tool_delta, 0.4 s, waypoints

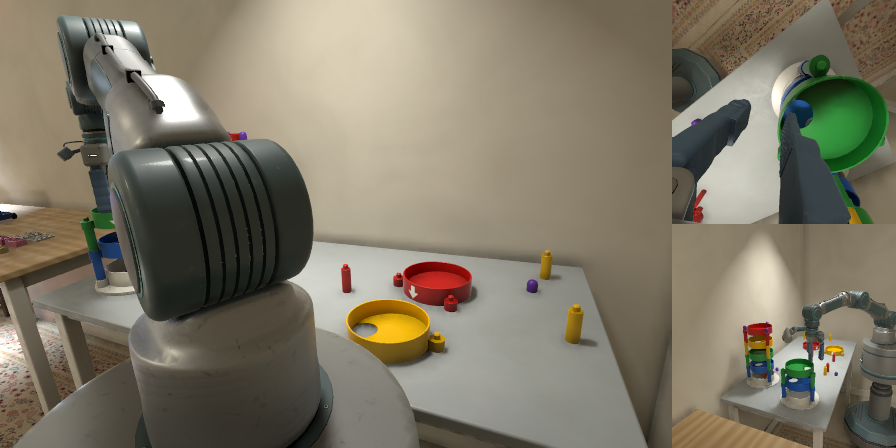R -550 175 879, 0 100 0, -23 0 97, 42. Base. Camera 397, -2 28 96, 100 6 0

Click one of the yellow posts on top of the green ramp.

R430477475500500488500 B500500500
